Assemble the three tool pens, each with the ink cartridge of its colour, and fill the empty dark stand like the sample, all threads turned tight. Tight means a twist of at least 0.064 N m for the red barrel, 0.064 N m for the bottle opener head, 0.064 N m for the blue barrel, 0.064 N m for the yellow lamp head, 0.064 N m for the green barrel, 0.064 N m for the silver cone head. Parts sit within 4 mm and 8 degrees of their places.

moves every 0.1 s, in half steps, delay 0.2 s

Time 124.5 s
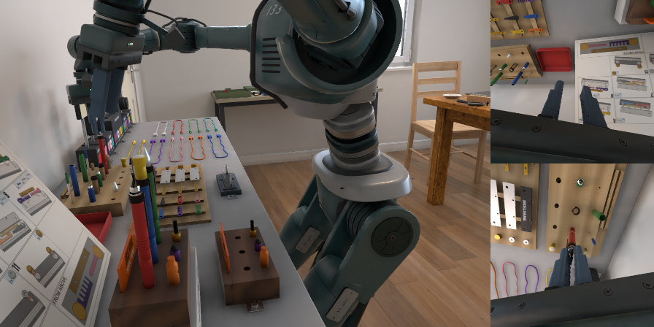C518 R400551493500600500410500456008e458492539 L442525397466594506482500402028e498474328

R500508500502618501500 L468510607507524525500e440496553
R502508501502618501500 L470510608510524524500e443500556
R501508502502618501500 L470510608512522522500
R499508502502620501500 L468510607512522522500
R499508502502618501500 L468508607511522524500
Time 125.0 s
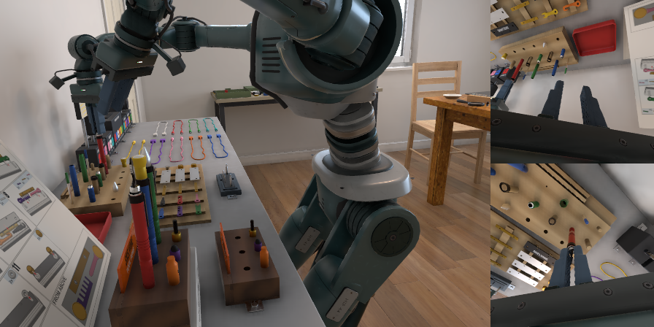C518 R400551493500600500418500558008e458491540 L434527426449583522461500408028e481472342

R499508502502618501500 L470508608514524523500
R499508502502618501500e499496498 L470510606515522521500
R499508502502618501500e501490498 L467514603515522521500
R499508502502618501500 L462528597513518519500
R501508502502618501500 L459542588511514514500
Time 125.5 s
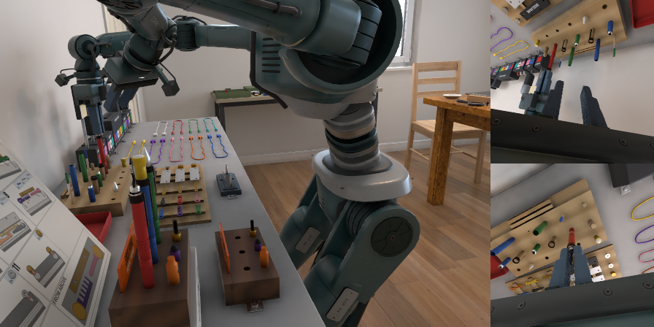C518 R400551492500600500513500599008e458490539 L427530455440568542443501418028e468478359

R501508502502618501500 L455558574508510509500
R501508502502618499500 L451572560505506506500
R502508501501618498500 L448582547
R502508501500618500500 L451582539
R502508501502618501500 L460568530
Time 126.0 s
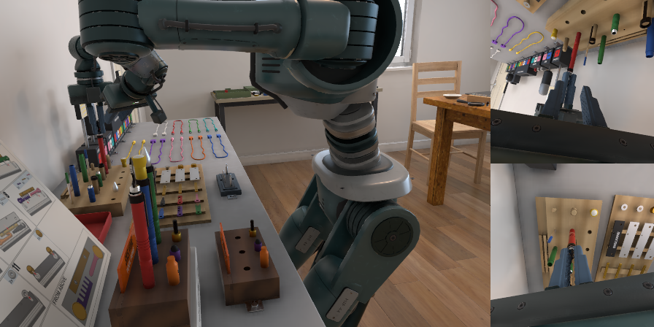C518 R400551493499600500594501535008e458488539 L417543478440558555433501426028e460493375

R499508502502610501500 L471550519
R500508500500570500500 L481528507
R500508500500528500500
hold
hold
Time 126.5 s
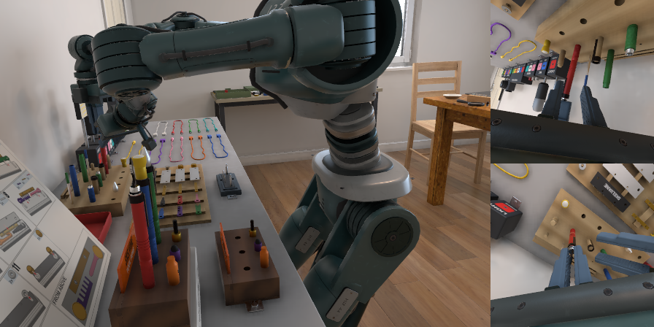C518 R400551493500600500583500444008e458487539 L408558485440557555433501426028e459504385

hold
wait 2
L496502501
hold
hold
L500500500
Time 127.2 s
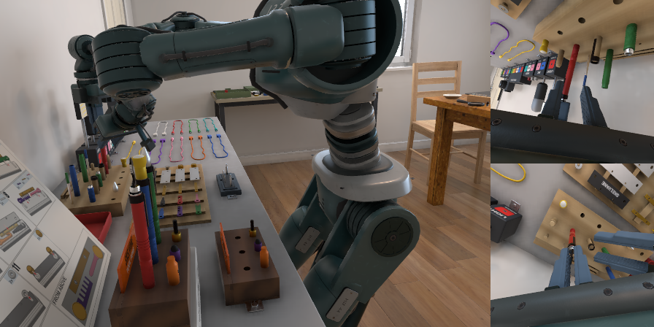C518 R400551493500600500582500443008e458487539 L407558485439557555433500426028e459504385

hold
R501506502501500498512 L500500500
R501502502
R500500500500474500500e499494498
R500496500500428500500
R500496500498394499500
R500498500498384499500
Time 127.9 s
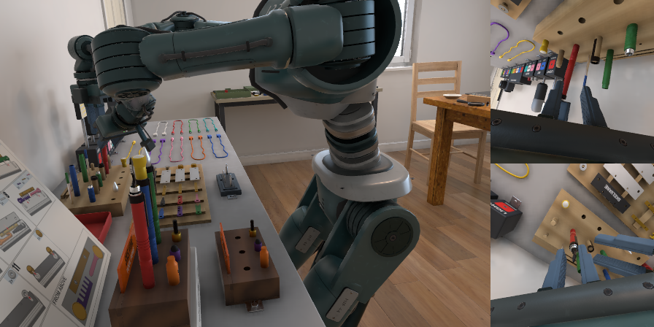C518 R400551493500600500590500456020e458487539 L408558485439557555433501426028e458504385

R500500500498380499500
R500500500500380500500
R500498500500382500500
R500498500501382498500
R500500500499382498500e499500498
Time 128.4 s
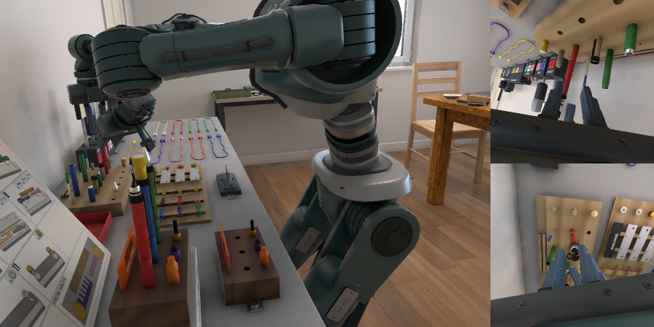C518 R400551493500600500581500558020e458489539 L408558485439557555433501426028e459504385

R498498499498382499500
R500498500498382499500
R500500500500382500500
R500500500500380500500
R500498500499382498500
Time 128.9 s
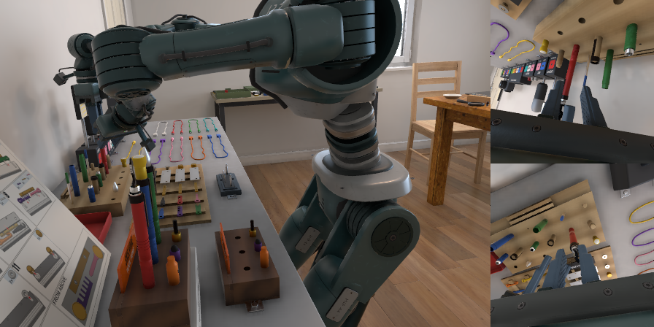C518 R400551493500600500475500597020e458490540 L408558485439557555433501426028e459504385

R500498500499382498500
R500498500498382499500
R500500500498382499500e500496500
R500498500500382500500 Le499494504
R500498500500380500500
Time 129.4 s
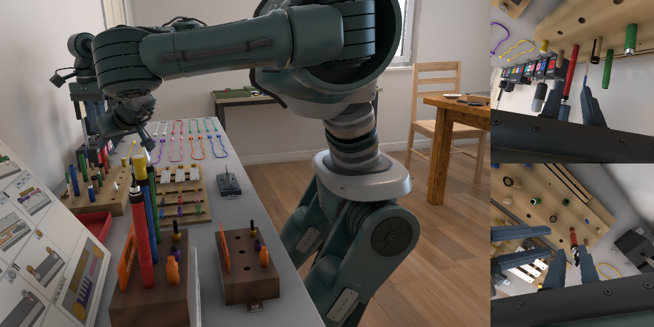C518 R400550493500600500405500533020e458491540 L408558485439557555433501426028e459504385

R500498500499380498500
R500500500499382498500
R498498499500382500500
R500498500500382500500
R502500501499382498500
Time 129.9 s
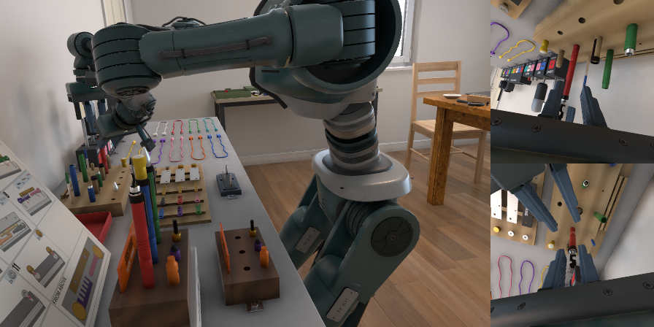C518 R400550493500600500428500430020e458491540 L408558485439557555433501426028e458503385

R500500500499382498500
R500498500500382500500
R500498500500408500480
R500500500500454500500
hold
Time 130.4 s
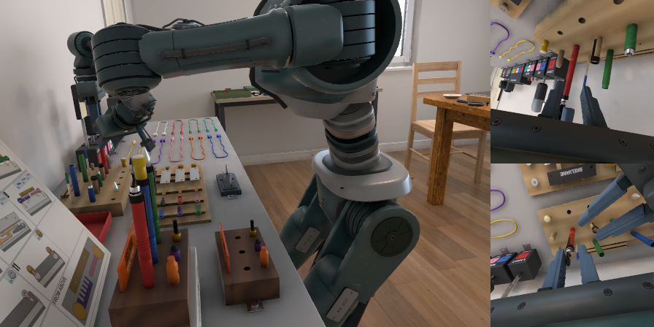C518 R400549493500600500533500405018e458493540 L408558485439557555433501426028e458503385

hold
hold
hold
R499494502 L499504504
R499486502 L497512510
R500472500 L491520516499500502500
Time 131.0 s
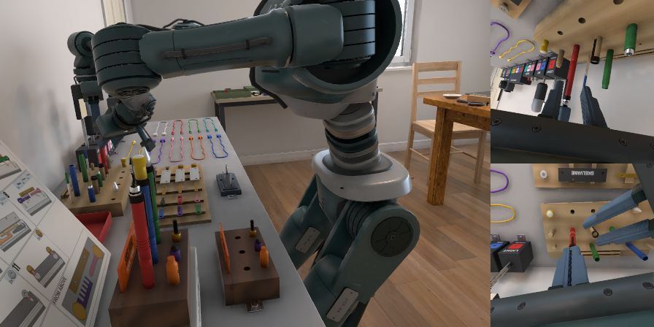C518 R400549493500600500538500407002e458493540 L408558485439557555433501426028e458503385

R500458500 L484522520
R500454500 L479522521
R500464500e501476496 L477520520
R500476500 L480518519
L485516516
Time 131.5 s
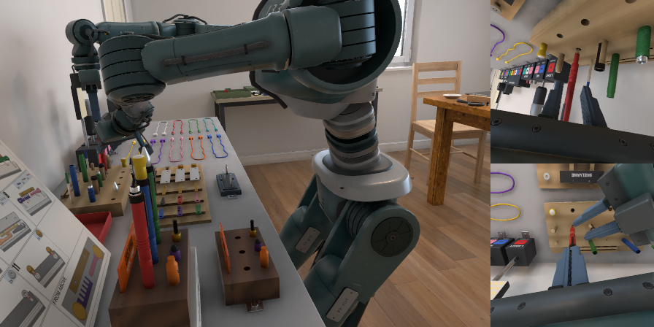C518 R400541493500600500537500407002e459488540 L404564490439557555433500426028e459507392

L488512511
L491508508
L494504505
hold
hold
